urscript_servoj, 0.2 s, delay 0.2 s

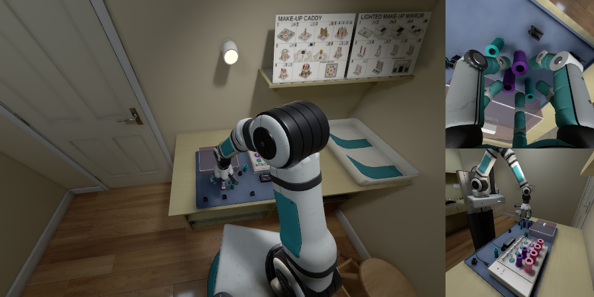R joints -35 28 120 0 32 -47, 427 262 112, 0 0 -100, 14 99 0, 55, tips 0 -35 146, 33 -11 146, 21 28 146, -21 29 146, -34 -11 146. Torso joints 745. Base. Camera 19 201 868, 64 10 -76, 16 -99 0
servoj([-0.6191, 0.4890, 2.0906, -0.0033, 0.5624, -0.8131])
rq_move(167)
set_thumb([0.000, -0.035, 0.146])
set_index([0.033, -0.011, 0.146])
set_middle([0.021, 0.028, 0.146])
set_ring([-0.021, 0.029, 0.146])
set_little([-0.034, -0.011, 0.146])
set_torso([0.745])
set_base([0.000, 0.000, 0.0000])

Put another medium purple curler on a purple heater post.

servoj([-0.6170, 0.5113, 2.0868, 0.0012, 0.5438, -0.8198])
rq_move(168)
set_thumb([0.000, -0.034, 0.146])
set_index([0.032, -0.010, 0.146])
set_middle([0.020, 0.029, 0.146])
set_ring([-0.021, 0.028, 0.146])
set_base([0.000, 0.000, 0.0001])
